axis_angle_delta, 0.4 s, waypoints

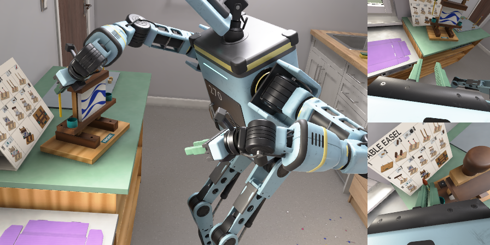R 673 -148 266, 38 -60 -70, -85 -53 -1, 7. L 390 313 248, 43 -75 -49, -87 -50 0, 32. Base. Camera 830 1068 765, -42 -79 -45, -90 43 8

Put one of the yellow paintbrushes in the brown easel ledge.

right position: 0.1 0.1 -2.1; rotation: 0.57 -0.21 0.80 0.2; gripper: 0.5
left position: 0.0 0.0 0.0
base: 0.0 0.0 0.0
